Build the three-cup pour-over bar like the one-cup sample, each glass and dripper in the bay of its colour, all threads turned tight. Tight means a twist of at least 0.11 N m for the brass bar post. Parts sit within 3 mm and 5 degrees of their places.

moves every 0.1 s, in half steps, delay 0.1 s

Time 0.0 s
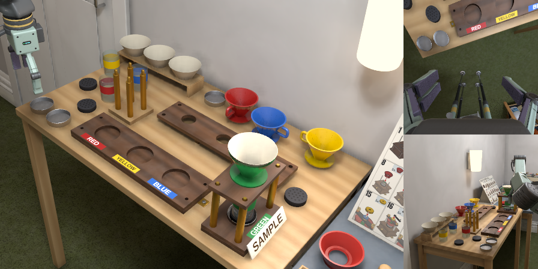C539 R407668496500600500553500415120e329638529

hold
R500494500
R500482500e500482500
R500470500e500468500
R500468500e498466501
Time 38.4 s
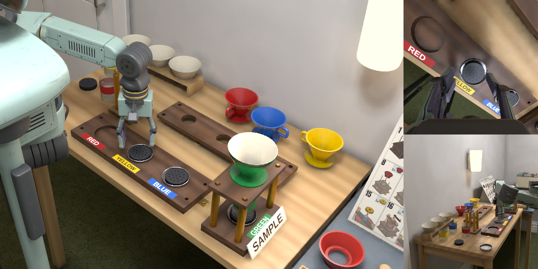C539 R470711499500600500600500501066e384648524

R418494556500488500500
R411506560500486500500
R405510563501486502500
R405510563501486502500
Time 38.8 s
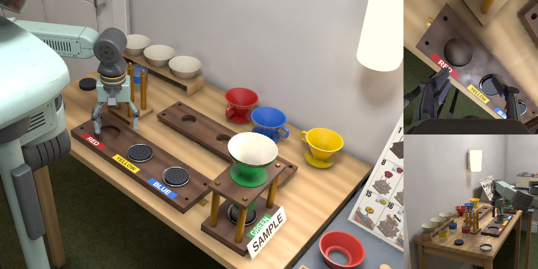C539 R453710510501600500599499510087e365653513

R406510565501486502500e427526424
R406510565501484502500
R406510565501484502500
R406510565501486502500
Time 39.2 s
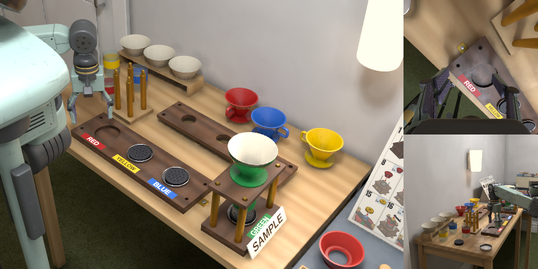C539 R433712523501600500598500521087e349660498

R406510565501486502500
R404510566501486502500
R406510565502486501500
R406510565502486501500
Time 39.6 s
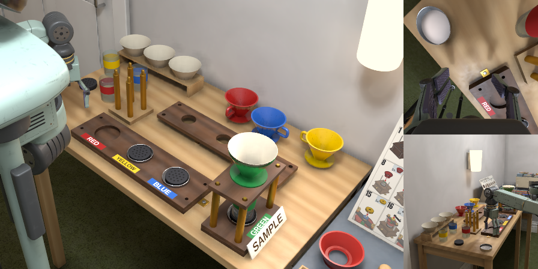C539 R414713536501600499595500530087e341665486

R408512565501486502500
R411512562501486502500
R427512551501488502500
R450510537502492501500
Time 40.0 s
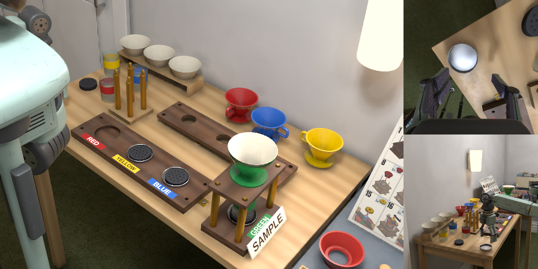C539 R395716549501600499592500539087e339668480

R473508522502496501500
R490504509
hold
hold
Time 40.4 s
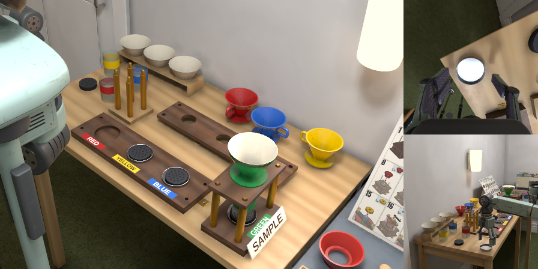C539 R390717553500600500591500542087e338669480

R501514502
R501526502
R501532502
R500530500
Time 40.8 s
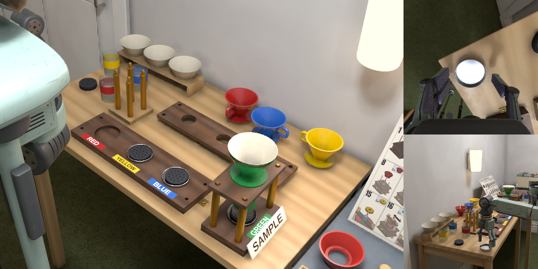C539 R390720553500600500591500542087e338670480

R500520500
hold
hold
R500500500500500500479
hold
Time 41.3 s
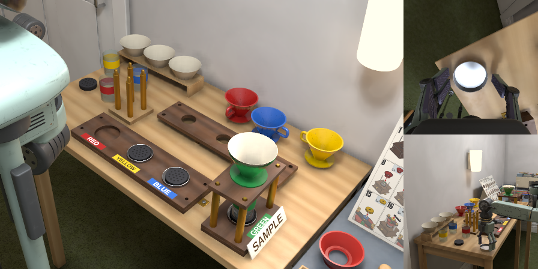C539 R390724553500600500591500542087e338672480

hold
hold
hold
hold
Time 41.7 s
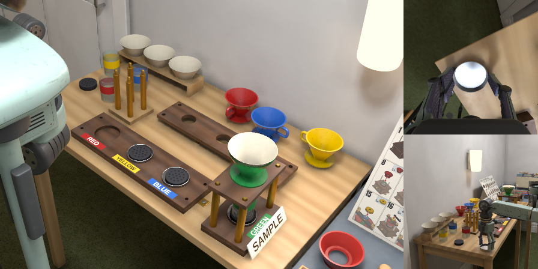C539 R390724553500600500591500542070e338672480

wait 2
R505486496
R511472493
R528454482
R546446473
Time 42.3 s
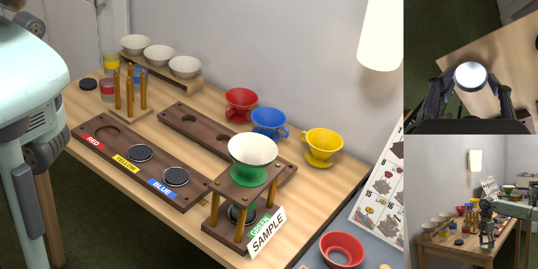C539 R391722553500600500591500542070e338670480

R568452459
R582468451
R592480444
R594486443
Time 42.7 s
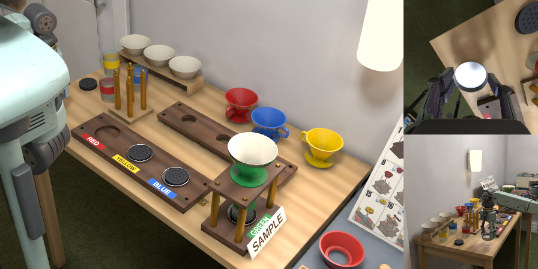C539 R404712545499600501591500542070e340665482

R596490441
R592492444
R594498443
R595504445
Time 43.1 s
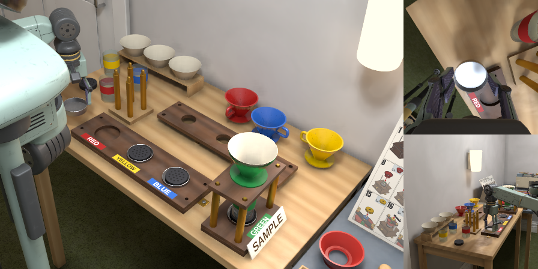C539 R423709533499600501591500542070e344660490

R589512447
R580520451
R559522465
R536516480
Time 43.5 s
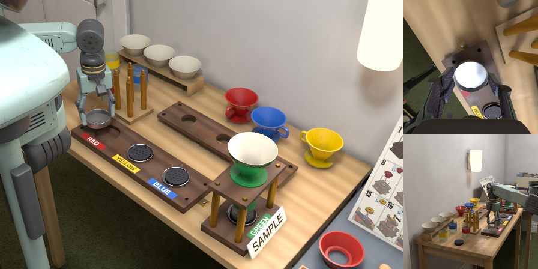C539 R441712521499600501591500542070e354656503

R516508491
hold
hold
R500500500
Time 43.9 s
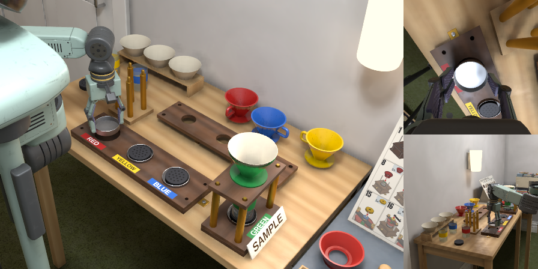C539 R446714519500600500591500542070e357656506

R500502500
R500512500
R500522500
R500526500
R500522500
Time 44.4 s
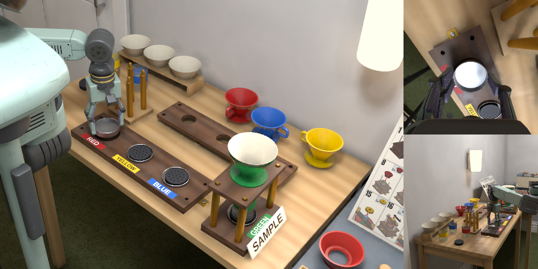C539 R446716519500600500591500542070e357657507

R500518500
R500516500
R500510500
hold
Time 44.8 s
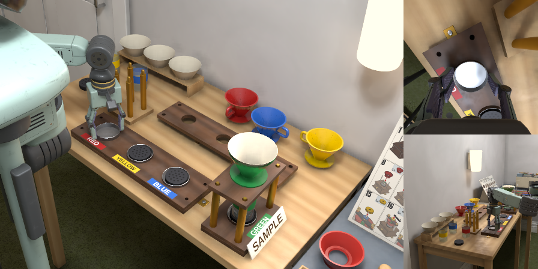C539 R446720519500600500591500542070e357659507

hold
R500502500500498500511
hold
R500502500500500500500
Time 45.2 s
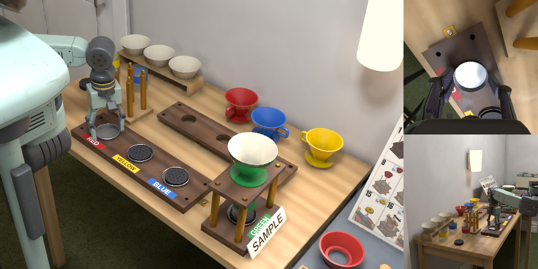C539 R446721519500600500591500542072e357659507

R500500500
hold
hold
R498492501
R498480501
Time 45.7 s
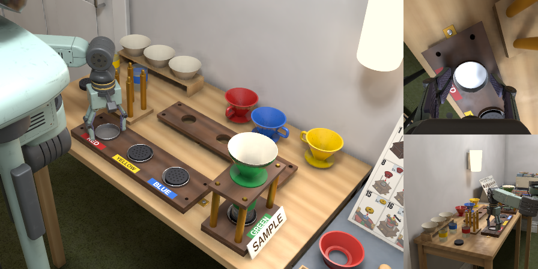C539 R446721519500600500591500542081e357659507

R493464506
R485448512
R466446528500500500493
R446458544
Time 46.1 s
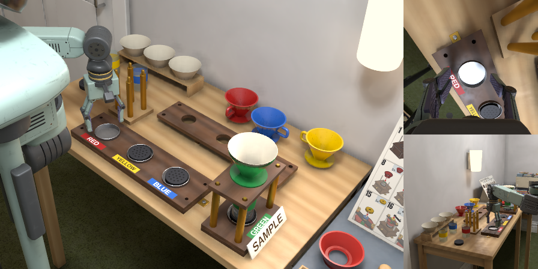C539 R444712521500600500591500542081e356657505

R431474560
R428482571
R433484582e483504476
R437484590
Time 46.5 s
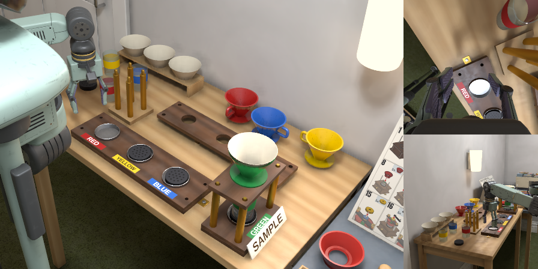C539 R430707533500600500591500542074e349658497

R445484596
R456486597
R468490602
R479496605
